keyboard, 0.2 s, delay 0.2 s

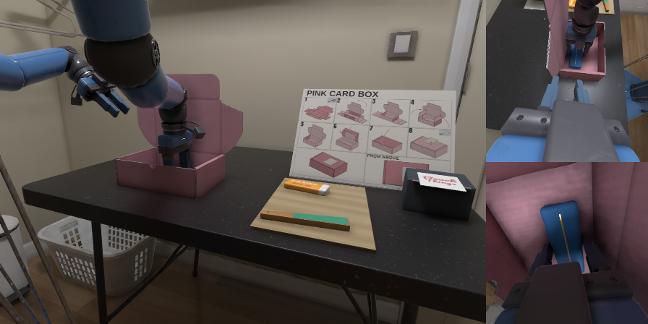R -184 239 750, 2 100 4, 36 -5 93, 63. L -375 65 839, 73 66 -17, -36 16 -92, 32. Base. Camera 259, 0 26 97, 100 -1 0

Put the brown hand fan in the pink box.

R> d18 r36 s17
